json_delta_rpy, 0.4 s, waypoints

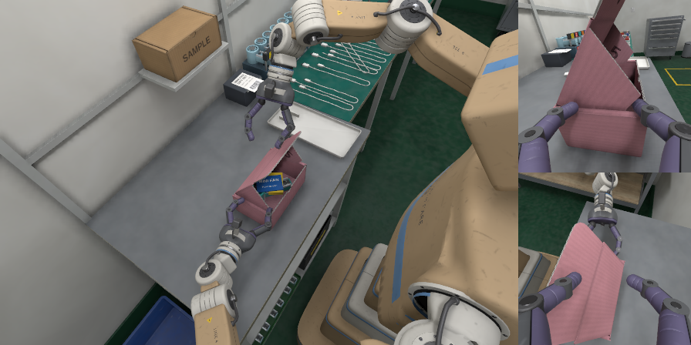R 490 -3 1067, -9 62 -78, 97 22 6, 56, tips 0 -37 146, 0 35 146. L 465 104 902, 21 -95 -23, -98 -21 -5, 67, tips 0 43 146, 0 -41 147. Base. Camera 179 406 1644, 37 -45 -81, -82 -56 -7

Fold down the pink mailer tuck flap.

{"right": {"position": {"x": -47.6, "y": -3.0, "z": -44.4}, "rotation": {"roll": 0.5, "pitch": -0.5, "yaw": -0.1}, "thumb": {"thumb_x": 0.0, "thumb_y": 0.0, "thumb_z": -0.3}, "index": {"index_x": 0.0, "index_y": 0.7, "index_z": -0.2}}, "left": {"position": {"x": 0.6, "y": 0.2, "z": -3.4}, "rotation": {"roll": 0.5, "pitch": 0.0, "yaw": 0.0}, "grip": 0.52, "thumb": {"thumb_x": 0.0, "thumb_y": -1.9, "thumb_z": 0.1}, "index": {"index_x": 0.0, "index_y": -0.3, "index_z": 0.0}}}
